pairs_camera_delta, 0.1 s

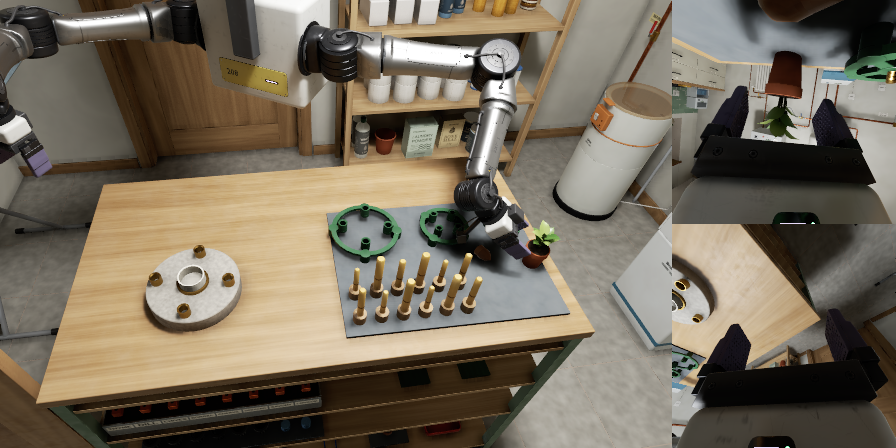R -651 -131 926, -2 68 73, -92 -31 26, 94. L 441 35 1069, 73 58 36, 24 -71 66, 80. Base. Camera 882, 2 -68 -73

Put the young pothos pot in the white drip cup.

R: position x=+0 y=+0 z=+0 | L: position x=+19 y=+14 z=+11 rotation rx=-0.5 ry=+0.3 rz=-0.3 | base forward=+0 left=+0 turn_left=+0.0
